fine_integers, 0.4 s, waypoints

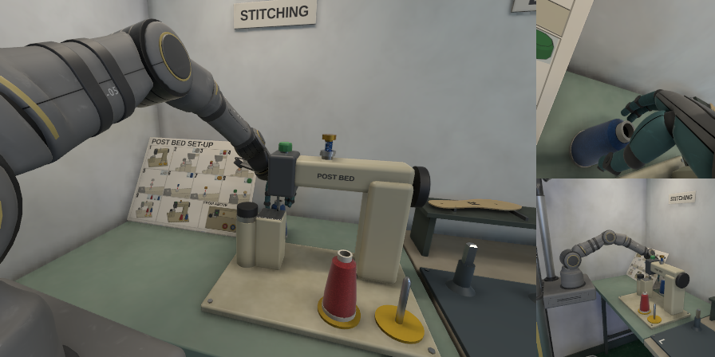R 677 -31 100, 0 0 -100, 81 -58 0, 61, tips 13 3 105, 20 76 106, 5 76 105. Base. Camera 33 -222 367, 91 32 -27, 34 -94 2
67710,-3067,10000,27960,14323,-3,6061,1288,253,10472,1980,7592,10561,549,7557,10548,0,0,0

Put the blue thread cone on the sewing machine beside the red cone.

67691,-3064,8238,27950,14324,18,6062,1281,349,10472,1953,7581,10557,547,7416,10549,-6,9,3
